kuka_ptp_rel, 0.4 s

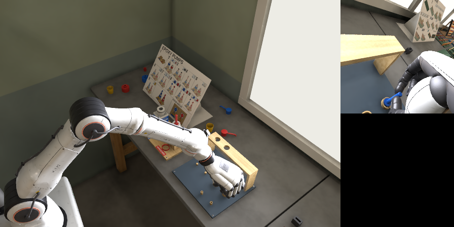R joints 5 38 93 -70 37 85, 756 -148 873, 4 -5 -100, 64 -77 7, 0, tips 24 51 154, 26 79 156, 9 62 105, -14 57 93, -30 56 84. Torso joints 525. Base. Camera 241 -658 1942, 33 65 -68, 89 -46 -1

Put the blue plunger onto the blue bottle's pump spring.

PTP_REL {A1 -0.06, A2 -1.74, A3 -0.05, A4 2.05, A5 1.10, A6 -3.03}
SET_thumb({thumb_x 0.3, thumb_y 4.5, thumb_z -1.2})
SET_index({index_x -0.3, index_y -3.2, index_z -1.0})
SET_middle({middle_x 0.2, middle_y -0.6, middle_z -5.4})
SET_ring({ring_x 0.1, ring_y -0.5, ring_z -3.2})
SET_little({little_x 0.5, little_y 1.3, little_z -3.5})
